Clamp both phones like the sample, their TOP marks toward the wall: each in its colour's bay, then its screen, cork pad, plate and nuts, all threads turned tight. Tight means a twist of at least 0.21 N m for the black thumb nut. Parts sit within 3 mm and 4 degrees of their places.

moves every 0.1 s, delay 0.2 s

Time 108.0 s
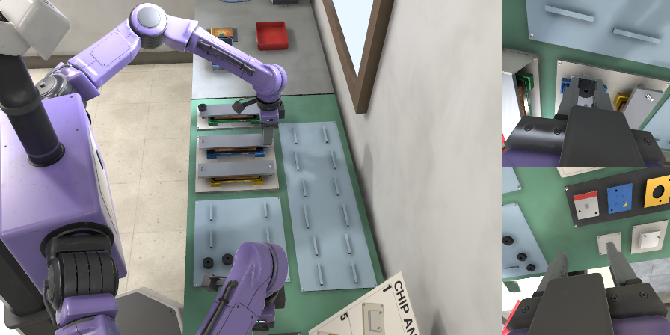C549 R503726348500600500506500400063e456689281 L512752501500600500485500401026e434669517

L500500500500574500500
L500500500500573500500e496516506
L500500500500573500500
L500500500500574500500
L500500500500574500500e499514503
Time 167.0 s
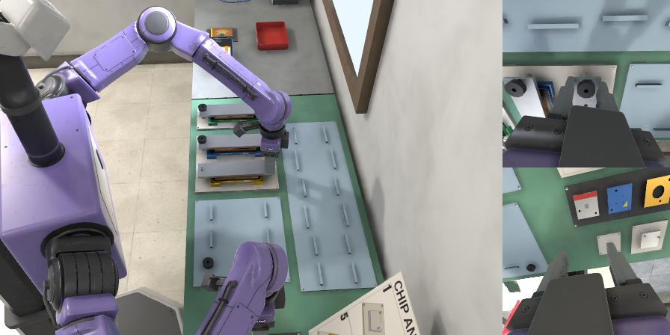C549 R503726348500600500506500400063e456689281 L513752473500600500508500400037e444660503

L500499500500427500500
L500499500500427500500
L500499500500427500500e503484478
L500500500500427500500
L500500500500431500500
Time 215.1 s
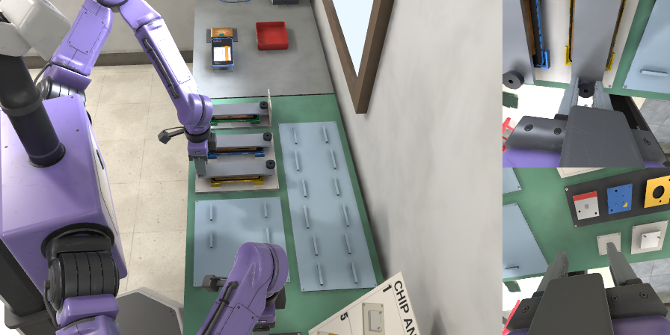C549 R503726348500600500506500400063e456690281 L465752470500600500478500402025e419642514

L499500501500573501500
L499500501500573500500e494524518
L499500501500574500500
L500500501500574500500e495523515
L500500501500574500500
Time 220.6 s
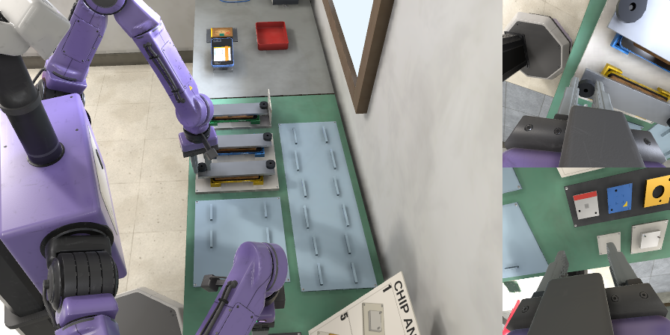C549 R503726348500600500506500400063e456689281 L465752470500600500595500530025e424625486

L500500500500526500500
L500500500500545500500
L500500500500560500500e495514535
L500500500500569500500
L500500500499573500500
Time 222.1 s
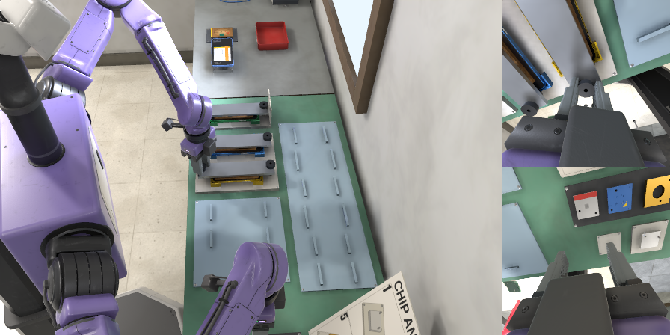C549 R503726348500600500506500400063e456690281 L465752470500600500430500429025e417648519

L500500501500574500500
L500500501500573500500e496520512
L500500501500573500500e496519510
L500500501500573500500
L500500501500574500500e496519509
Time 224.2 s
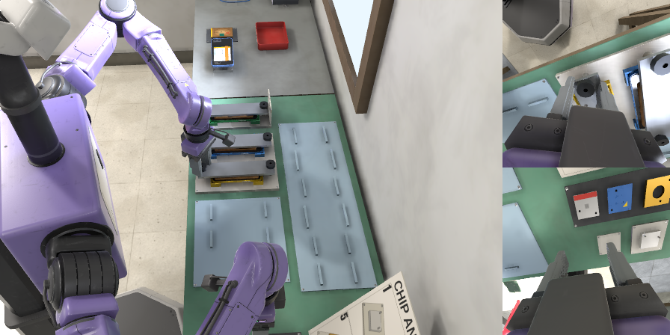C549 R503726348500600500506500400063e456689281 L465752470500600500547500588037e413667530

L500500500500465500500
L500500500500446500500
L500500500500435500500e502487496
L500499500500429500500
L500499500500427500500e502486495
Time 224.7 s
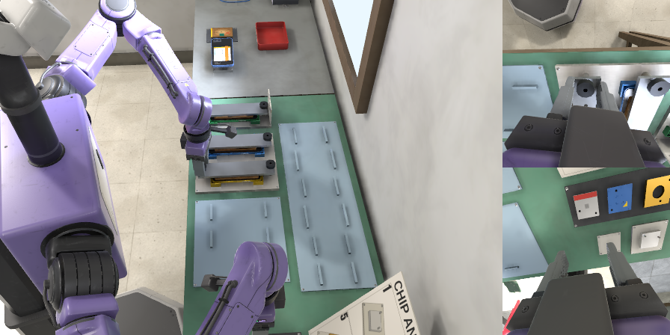C549 R503726348500600500506500400063e456689281 L465752471500600500494500600037e414665529

L500500500500427500500
L500500500500427500500e503485493
L500500500500427500500
L500500500500427500500e504483491
L499500500500427500500
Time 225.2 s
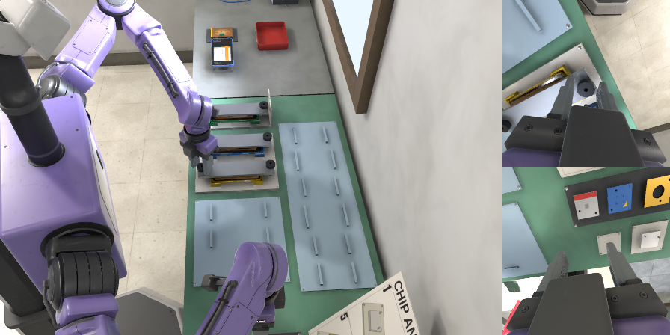C549 R503726348500600500506500400063e456689281 L465752471500600500409500541037e415658526

L499500500500427500500e505481488
L500500500500427500500
L500500500500427500500e505480485
L500499500500426500500
L500499500500426501500e505478482
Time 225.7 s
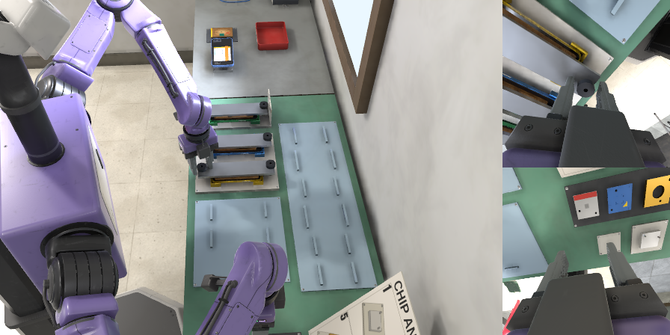C549 R503726348500600500506500400063e456689281 L465752470500600500422500437037e417649520

L500499500500426501500
L500500500500427500500e506477477
L500500500500427500500
L500500500500427500500e506476472
L500500500500427500500
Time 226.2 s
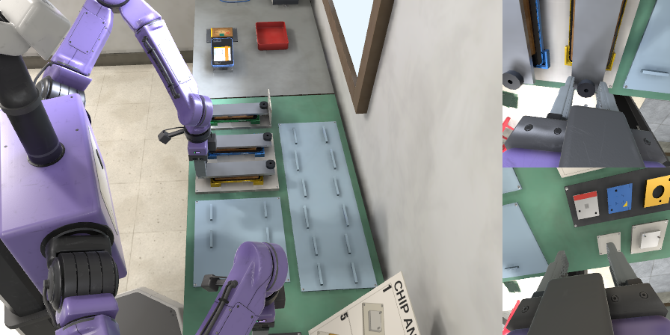C549 R503726348500600500506500400063e456689281 L465752470500600500522500402037e420639511

L500500500500427500500e506477465
L500500500500427500500
L500499500500428500500e505481463
L500499501500435500500
L500500500500444500500
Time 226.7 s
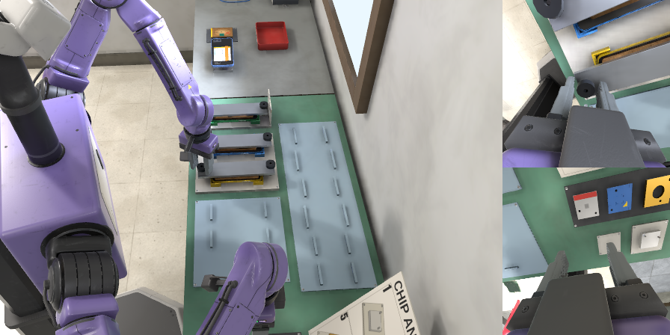C549 R503726348500600500506500400063e456689281 L465752470500600500597500475037e423629495

L500500500500463500500e503493481
L500500500500480500480
hold
hold
L499500500500500500500
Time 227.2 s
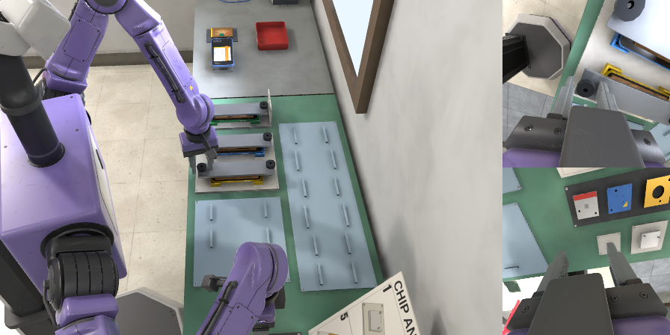C549 R503726348500600500506500400063e456689281 L465752470500600500596500529037e424626487

hold
L500500500
L500500500500503500500
L500500500500516500500
L500500500500532500490e497506518
L500500500500549500500
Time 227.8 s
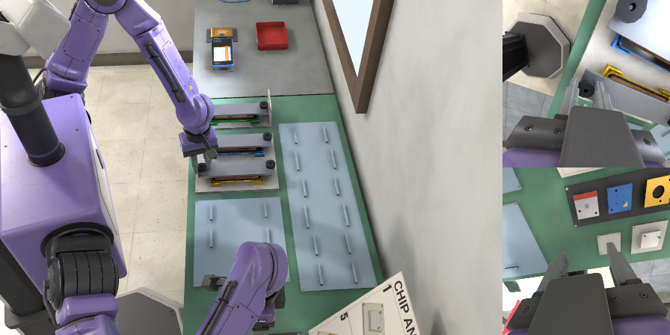C549 R503726348500600500506500400063e456689281 L465752470500600500596500528025e424626487

L500500500500560500500e495515534
L500500500500565500500
L500500500500567500500e494521539
L500500500499567500500
L500500500499567500500e493525536
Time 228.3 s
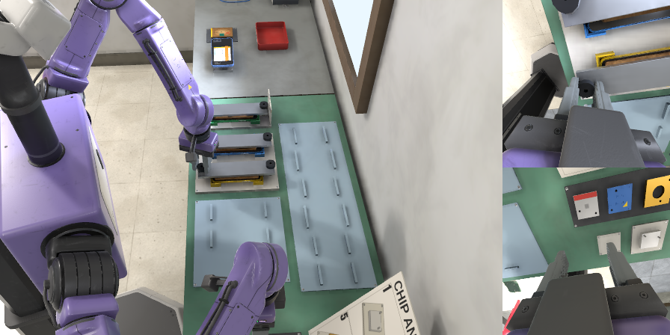C549 R503726348500600500506500400063e456689281 L465752470500600500588500452025e422632500

L500500500499567500500
L499500500500567500500e493525529
L499500500500567500500
L499500500500567500500e493525525
L499500500500567500500
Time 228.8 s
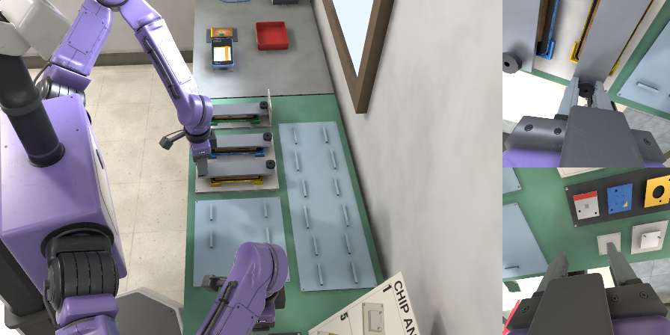C549 R503726348500600500506500400063e456689281 L465752470500600500505500400025e419642514

L499500501500567500500e495523518
L500500501500567500500
L500500501500565500500e495521515
L500500501500552500500
L500500501500537500500
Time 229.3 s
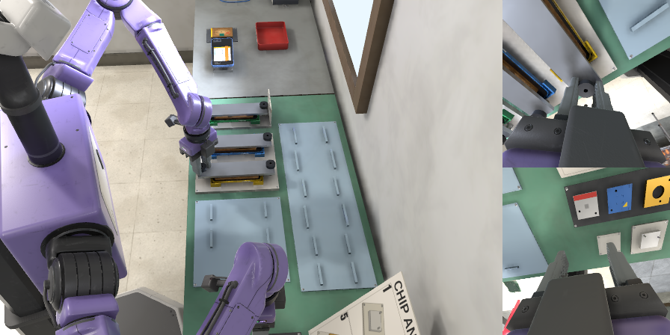C549 R503726347500600500506500400063e456689281 L465752470500600500418500443025e417651522

L500500501500526500500
L500500501500522500500
L500500501500522500500e499506503
L500500501500521500500
L500500501500515500500
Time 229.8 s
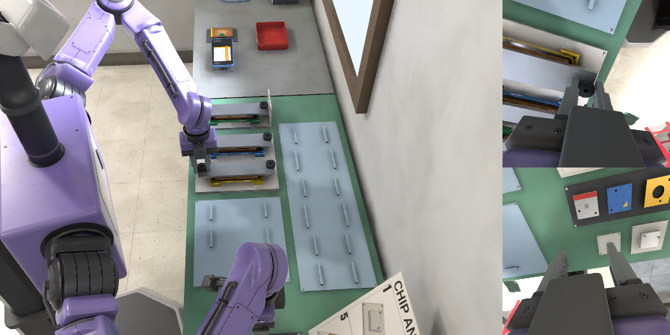C549 R503726347500600500506500400063e456689281 L465752470500600500400500491025e416655524

hold
hold
hold
L500500500500501500511
hold
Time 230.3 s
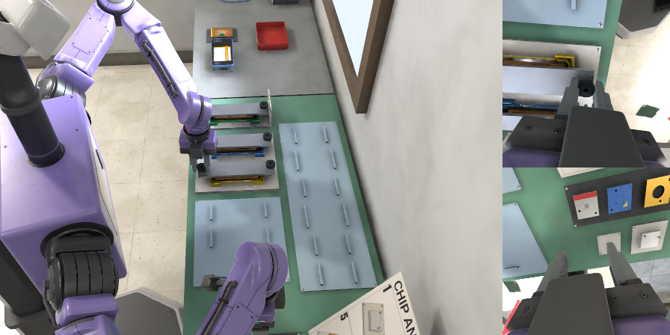C549 R503726348500600500506500400063e456689281 L465752470500600500400500506026e416656525

hold
hold
L500499500
L500493500
L500484501
L500468503e484490502
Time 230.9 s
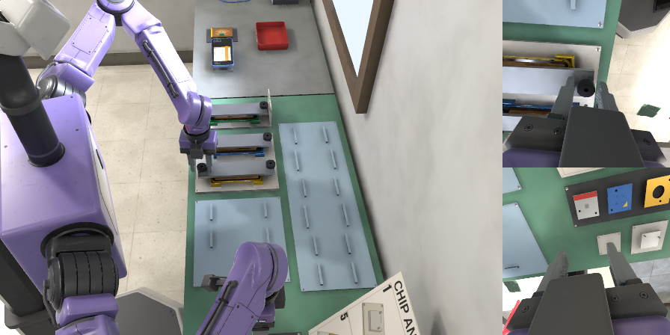C549 R503726348500600500506500400063e456689281 L465752470500600500400500507037e415656525

L500456508e476489504
L502455525e465495510
L503462544e459504514
L504472560e456514517
L505478567e459519516
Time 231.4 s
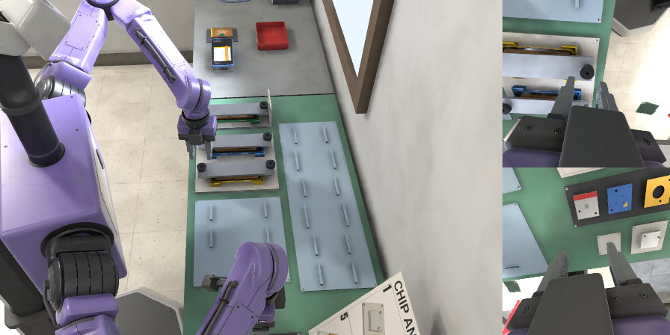C549 R503726347500600500506500400063e456689281 L465737475501600500400501507037e404653528

L505482570e464520513
L505484570e470520510
L505484570e477517507
L505484569e482514505
L505485566
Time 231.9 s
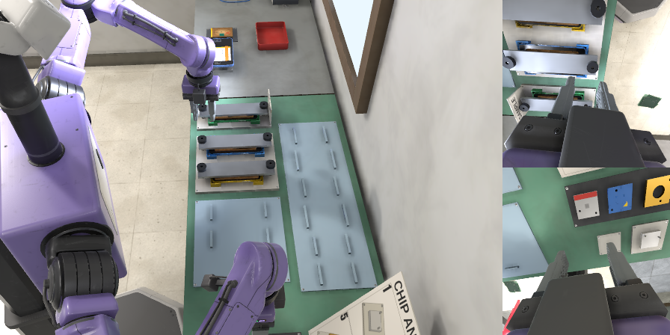C549 R503726348500600500506500400063e456689281 L467728504501600499400501507037e388661533

L504487560
L503489547
L502492533
L501496518
hold
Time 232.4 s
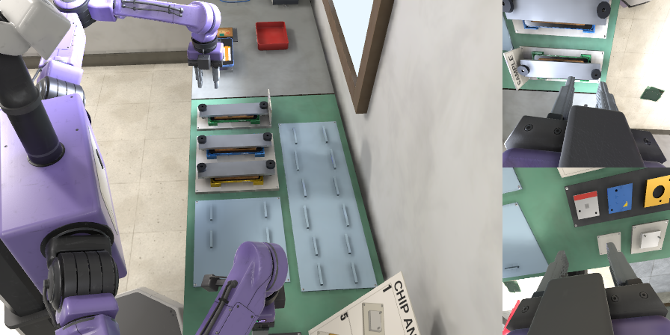C549 R503726348500600500506500400063e456689281 L469722529500600499400500507037e385664534

hold
hold
hold
hold
hold
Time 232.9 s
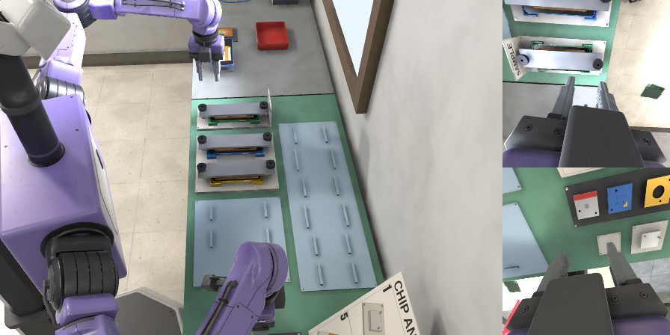C549 R503726348500600500506500400063e456689281 L469721532500600500400500507037e385664534

hold
hold
hold
hold
hold
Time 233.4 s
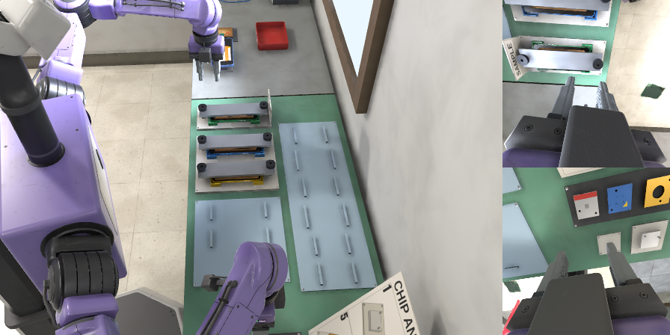C549 R503726348500600500506500400063e456689281 L469721532500600500400500507037e385664534

done
